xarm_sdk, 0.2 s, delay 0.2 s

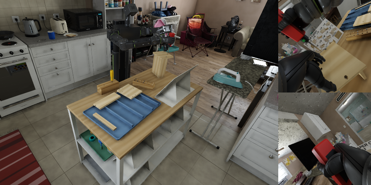R 601 213 1221, -19 98 -3, 96 20 18, 3, tips 20 28 101, 15 49 97, 4 38 94, -11 41 97, -25 52 92. L 493 195 1072, 0 0 -100, -99 12 0, 70, tips 12 2 104, 17 -80 105, 3 -81 105, -11 -81 102, -24 -82 89. Base. Camera 1744 -946 1646, -67 47 -57, 53 84 7
right.set_servo_cartesian([601.3, 212.9, 1221.0, 100.1, -79.3, -178.8])
right.set_gripper_position(32)
right.move_thumb(20.3, 27.5, 100.9)
right.move_index(15.2, 48.6, 97.4)
right.move_middle(3.8, 37.7, 93.6)
right.move_ring(-11.2, 40.7, 97.1)
right.move_little(-24.7, 52.1, 91.8)
left.set_servo_cartesian([492.8, 195.4, 1071.7, -179.9, -0.1, -96.9])
left.set_gripper_position(735)
left.move_thumb(12.4, 1.9, 104.5)
left.move_index(17.4, -80.1, 105.4)
left.move_middle(3.4, -80.7, 105.2)
left.move_ring(-10.6, -81.0, 102.3)
left.move_little(-23.8, -81.6, 89.1)
base.move(0.0, 0.0, 0.0)

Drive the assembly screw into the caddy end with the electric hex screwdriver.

right.set_servo_cartesian([607.6, 192.5, 1221.5, 97.7, -78.9, -176.4])
right.set_gripper_position(0)
right.move_thumb(16.8, 54.1, 90.4)
right.move_index(17.2, 33.6, 90.8)
right.move_middle(6.6, 30.0, 87.9)
right.move_ring(-8.6, 32.4, 92.6)
right.move_little(-21.8, 47.9, 91.2)
left.set_servo_cartesian([492.5, 195.4, 1071.8, -179.9, -0.1, -96.9])
left.set_gripper_position(738)
left.move_thumb(12.5, 2.5, 104.5)
left.move_index(17.4, -80.2, 105.4)
left.move_middle(3.4, -80.9, 105.2)
left.move_ring(-10.6, -81.6, 102.3)
left.move_little(-23.7, -81.5, 89.2)
base.move(0.2, 0.1, 0.0)
